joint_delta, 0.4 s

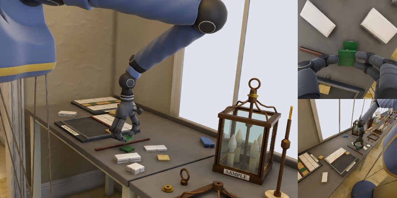R joints 78 67 -122 133 -58 -33 -28, 395 -365 52, 2 0 -100, -100 7 -2, 41, tips 0 -34 159, 15 30 161, -15 30 161. Torso joints 855. Base. Camera -726 -1179 553, 83 52 -22, 54 -84 6

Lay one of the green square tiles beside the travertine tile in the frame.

R509389520502450482682485t500509497i500494498m500493498 B500500500
